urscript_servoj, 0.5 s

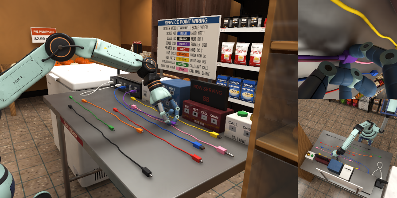R joints 17 32 66 -34 58 83, 608 -314 810, 7 -58 -81, 10 -81 58, 22, tips 0 28 102, 14 3 143, -14 3 143. Torso joints 30. Base. Camera 40 -943 1153, 56 78 -28, 81 -59 1
servoj([0.2953, 0.5610, 1.1483, -0.5966, 1.0201, 1.4443])
rq_move(215)
set_thumb([0.000, 0.028, 0.102])
set_index([0.014, 0.003, 0.143])
set_middle([-0.014, 0.003, 0.143])
set_torso([0.030])
set_base([0.000, 0.000, 0.0000])

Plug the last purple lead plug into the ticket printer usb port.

servoj([0.2652, 0.3981, 1.3421, -0.6077, 0.9379, 1.3855])
rq_move(242)
set_index([-0.004, 0.000, 0.133])
set_middle([0.006, 0.001, 0.133])
set_base([0.000, 0.000, -0.0001])
